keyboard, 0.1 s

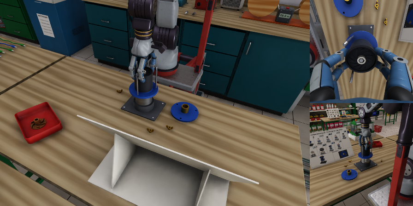R -33 427 664, 0 100 0, -43 0 -90, 60, tips 19 -38 146, 18 39 146, -18 38 146, -18 -38 146. Base. Camera 611, 2 66 75, 100 -3 0

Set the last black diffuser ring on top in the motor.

> z3 thumb 0 -1 0 index 0 1 0 middle 0 1 0 ring 0 -1 0
